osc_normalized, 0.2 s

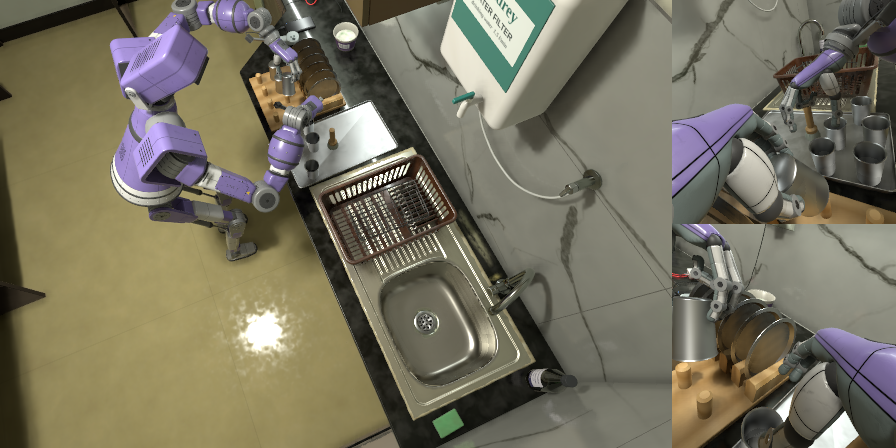R 538 -38 988, -3 34 -94, 90 43 12, 68, tips 15 5 125, 24 88 126, 6 88 125, -10 41 66. L 516 110 1029, -15 -34 -93, -66 73 -16, 40, tips 15 -17 124, 24 -72 125, 6 -73 125, -10 -43 56. Base. Camera 288 -969 2293, 12 33 -94, 92 -39 -2

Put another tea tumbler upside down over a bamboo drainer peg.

[-0.016, 0.014, -0.030, -0.199, -0.036, 0.069, -0.41, 0.000, 0.000, 0.000, 0.000, 0.000, 0.000, 0.000, 0.000, 0.000, 0.000, 0.000, 0.000, -0.034, 0.051, -0.060, 0.186, -0.100, -0.093, 0.47, 0.000, 0.000, 0.000, 0.000, 0.000, 0.000, 0.000, 0.000, 0.000, 0.000, 0.000, 0.000, 0.000, 0.000, 0.000]
